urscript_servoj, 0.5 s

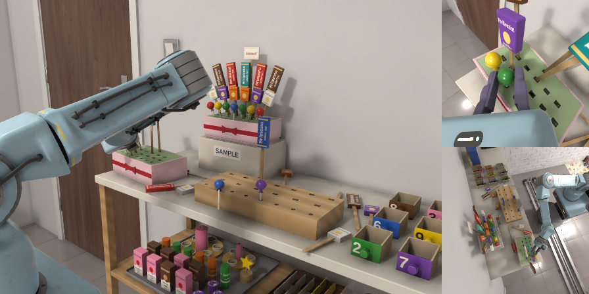R joints 8 71 65 103 35 -50 92, 636 379 116, 71 58 -41, 71 -58 41, 26. Torso joints 507. Base. Camera -96 -557 391, 76 60 -25, 62 -78 1
servoj([0.1452, 1.2400, 1.1402, 1.8060, 0.6111, -0.8793, 1.5987])
rq_move(162)
set_torso([0.507])
set_base([0.000, 0.000, 0.0000])

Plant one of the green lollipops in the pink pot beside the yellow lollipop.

servoj([0.1444, 1.2435, 1.1392, 1.8046, 0.6081, -0.8804, 1.5996])
rq_move(109)
